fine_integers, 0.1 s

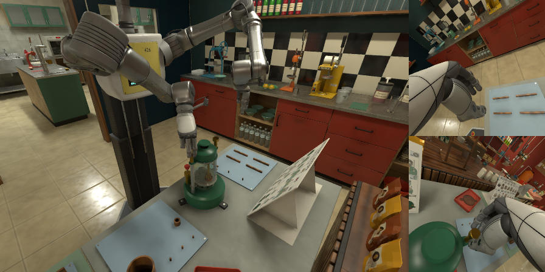R 523 -73 286, 1 0 -100, 74 -67 1, 22, tips 15 31 135, 26 69 135, 6 69 135, -11 47 60. L 522 292 353, 0 0 -100, 42 -91 0, 33, tips 14 -26 134, 25 -75 136, 7 -75 135, -11 -44 72. Base. Camera 980 -506 700, -59 65 -48, 74 67 0
52282,-7298,28607,28698,12654,140,2183,1531,3109,13458,2568,6876,13538,650,6947,13463,-1093,4682,6021,52237,29231,35263,-30639,-6787,7,3335,1445,-2565,13428,2539,-7534,13561,675,-7507,13517,-1057,-4383,7155,0,0,0

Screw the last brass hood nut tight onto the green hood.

52313,-7308,28530,26666,16532,130,2299,1531,3009,13458,2551,6905,13510,654,6987,13432,-1092,4689,6023,52246,29218,35260,-30629,-6785,1,3324,1407,-2546,13430,2534,-7582,13561,698,-7439,13529,-1056,-4383,7166,3,-3,-3
